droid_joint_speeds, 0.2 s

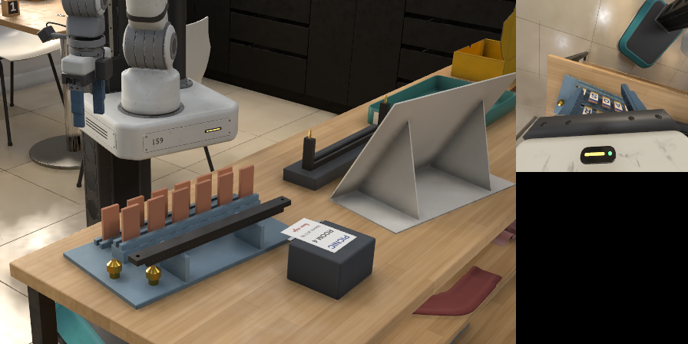R joints 43 12 114 -1 54 -81, 382 -302 224, -1 -1 -100, -62 78 0, 70. Torso joints 481. Base. Camera 1706 -864 732, -74 54 -40, 58 82 4

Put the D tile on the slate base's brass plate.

[-0.51, 0.18, -0.16, 0.03, 0.01, -0.80, 0.73, 0.000, 0.002, 0.000, 0.00]
